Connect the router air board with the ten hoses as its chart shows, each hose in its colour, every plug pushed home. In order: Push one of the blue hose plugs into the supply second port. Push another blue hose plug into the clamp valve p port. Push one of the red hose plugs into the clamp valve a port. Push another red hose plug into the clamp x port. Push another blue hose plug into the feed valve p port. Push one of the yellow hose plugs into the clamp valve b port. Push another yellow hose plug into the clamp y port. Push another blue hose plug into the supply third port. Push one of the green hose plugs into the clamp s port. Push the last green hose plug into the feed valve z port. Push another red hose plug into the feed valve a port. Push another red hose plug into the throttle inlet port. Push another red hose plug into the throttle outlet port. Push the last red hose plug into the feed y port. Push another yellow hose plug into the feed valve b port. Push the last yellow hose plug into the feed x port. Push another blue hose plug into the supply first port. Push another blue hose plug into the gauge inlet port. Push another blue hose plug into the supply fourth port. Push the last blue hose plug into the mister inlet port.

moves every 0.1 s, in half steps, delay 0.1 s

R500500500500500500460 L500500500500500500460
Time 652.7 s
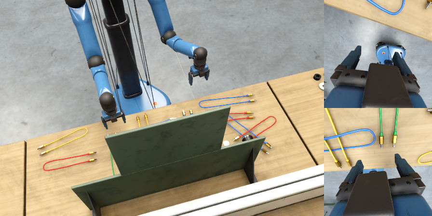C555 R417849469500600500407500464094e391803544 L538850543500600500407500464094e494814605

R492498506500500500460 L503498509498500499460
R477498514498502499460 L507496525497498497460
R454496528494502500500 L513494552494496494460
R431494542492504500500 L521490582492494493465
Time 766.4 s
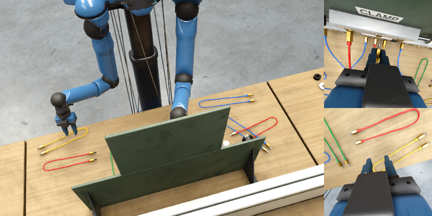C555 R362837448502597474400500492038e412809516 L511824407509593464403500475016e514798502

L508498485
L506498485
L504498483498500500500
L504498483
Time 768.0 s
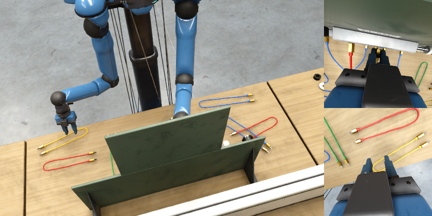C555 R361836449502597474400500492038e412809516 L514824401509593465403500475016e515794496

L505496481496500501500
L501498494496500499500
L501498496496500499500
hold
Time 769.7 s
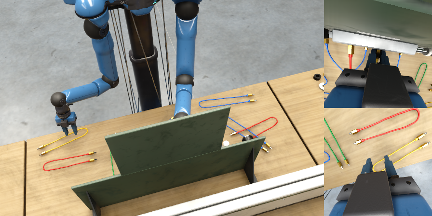C555 R362837448502597474400500492038e412809516 L514824400509593464403500475016e515795497

L501500496
hold
L500498500
L499492504
L497482512
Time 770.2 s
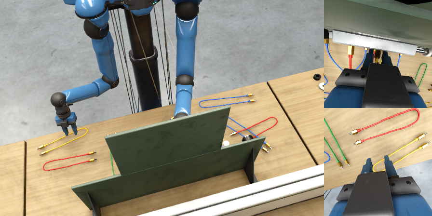C555 R362837448502597474400500492038e412809516 L514824400509593464403500475027e515795497

L493470527
L488462546
L482466572500496502500
L476478593499488504511
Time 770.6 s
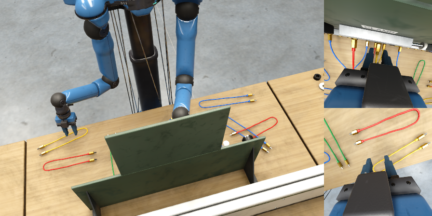C555 R362837448502597474400500492038e412809516 L512818405509593463403500475027e514796500

L476492601497468512500
L478502604495448521500
L478508602493432527500
L479510600492422531500
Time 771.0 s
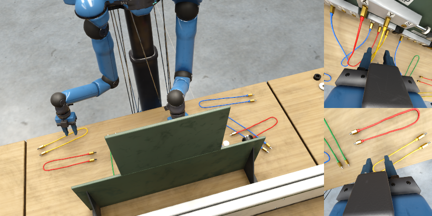C555 R362837448502597474400500492038e412809516 L507815427509592463412490454038e514803515

L479512600492418533500
L479512600492418533500
L479514598493418533500
L480520596494420531500
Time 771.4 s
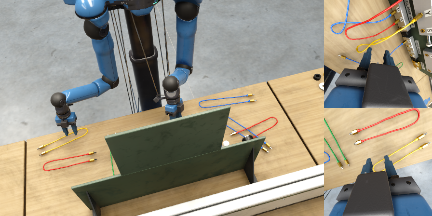C555 R362837448502597474400500492038e412809516 L502817449510592462458469415038e516808534

L483540589502428525500
L486564579512438518500
L488588569522448510500
L490602563528454503500
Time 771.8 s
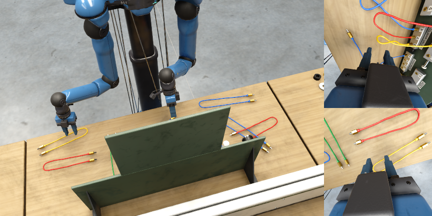C555 R362837448502597474400500492038e412809516 L498826468512594468515467407038e521809550

L491604560529458499500
L492594556526462496500
L493568542519472497500
L495540526511482499500
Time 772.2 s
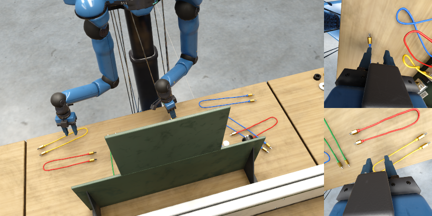C555 R362837448502597474400500492038e412809516 L497848481519598493545485412038e523808553

L499520512504492499500
L499508504502498500500
hold
hold
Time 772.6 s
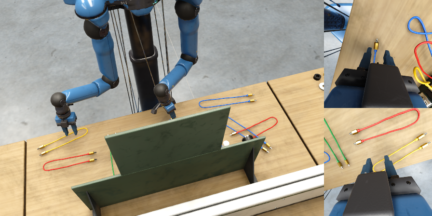C555 R362837448502597474400500492038e412809516 L496854485520598500552489415038e524808553

hold
hold
L501510502507498498492
L501522502512496493500
L502532500517496490500
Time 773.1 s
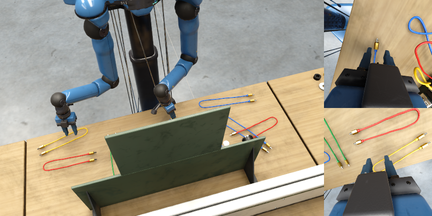C555 R362837448502597474400500492038e412809516 L496855485521598502552491415038e523808552

L502538500521496489500
L502538500519496490500
L502532500513496491500
L501522502507498496500
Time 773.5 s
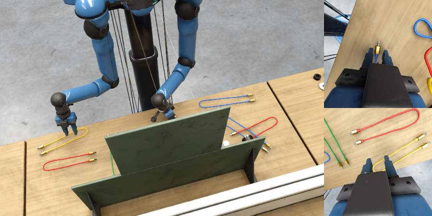C555 R362837448502597474400500492038e412809516 L496863485528595517555499416030e519809545

L501512502
L500504502500500500500
hold
hold
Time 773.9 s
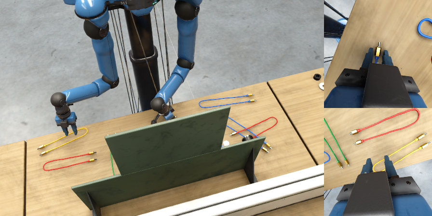C555 R362837448502597474400500492038e412809516 L497866486530593520555500417029e518809543

L500502500500500500471
hold
hold
hold
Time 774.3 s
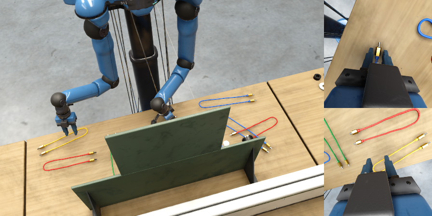C555 R362837448502597474400500492038e412809516 L496866486530593520555500417022e518809543

hold
hold
hold
hold
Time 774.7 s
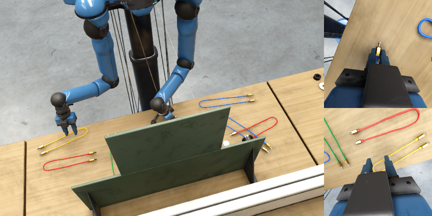C555 R362837448502597474400500492038e412809516 L496866486530593520555500417016e518809543

L500490500495500503500
L502476499490504506500
L515458498488510507500
L534444496486518507500
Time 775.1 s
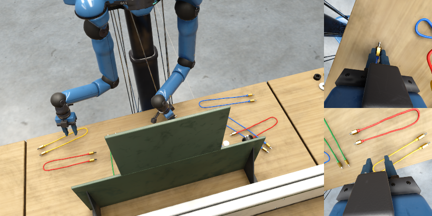C555 R362837448502597474400500492038e412809516 L498861485527595513553497415016e520809547

L563442496490530506500
L590444494495540503500
L602436495498544501500
L607430494499546498500
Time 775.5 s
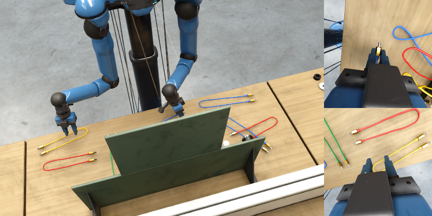C555 R362837448502597474400500492038e412809516 L515847484524597501528494404016e523808558

L605444492499546496500
L600464487499548496500
L582476471499558496500
L562482450499568496500
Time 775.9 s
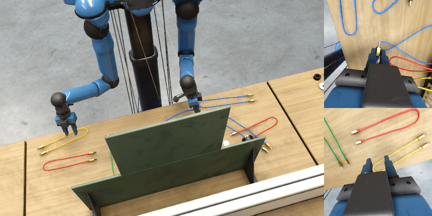C555 R362837448502597474400500492038e412809516 L536838480524597490489493401016e518807561

L543488428501576496500
L531496413501582496500
L524500407498584493500
L523500409496582491500
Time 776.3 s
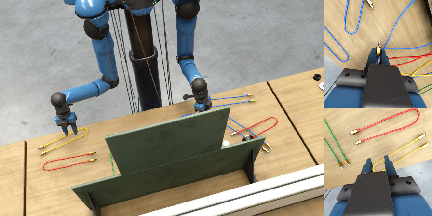C555 R362837448502597474400500492038e412809516 L543837465518596479441494420016e518808552

L523502411495580488500
L523506411493574488500
L522522413494554490500
L522538413496532493500
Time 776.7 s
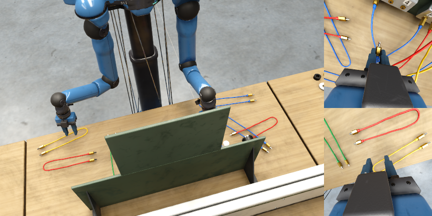C555 R362837448502597474400500492038e412809516 L548838445511594467406498465016e521809539

L521548417497514497500
L518550422498504500500
L514542436
L513530450
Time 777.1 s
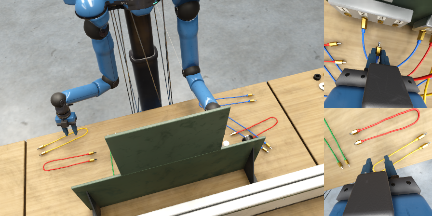C555 R362837448502597474400500492038e412809516 L553849428509593465403500475016e525806526

L508516469
L504508485
L501504494
L501500496
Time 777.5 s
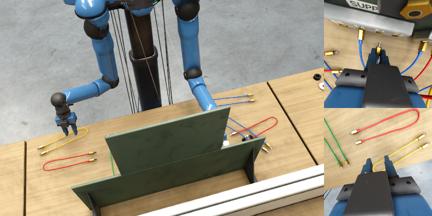C555 R362837448502597474400500492038e412809516 L554852421509593465403500474016e527804519

hold
hold
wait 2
L500500502
hold
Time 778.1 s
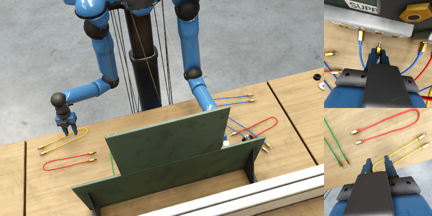C555 R362837448502597474400500492038e412809516 L554852421509593465403500474016e527804518

hold
hold
L506500493
L511502488
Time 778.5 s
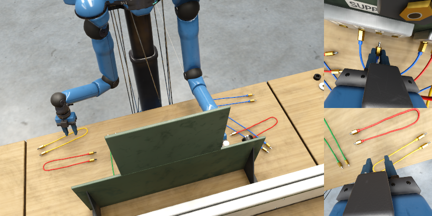C555 R362837448502597474400500492038e412809516 L554852421509593465403500474016e527804518

L512502485
L510500484
L508498485
L506500485
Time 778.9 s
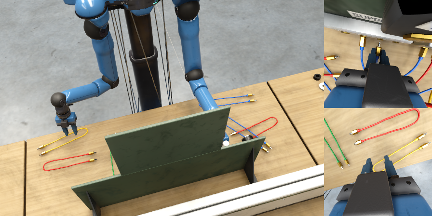C555 R362837448502597474400500492038e412809516 L557853418509593465403500474016e528803515

L504498483
L505496479
L504498483
L503498488496500499500
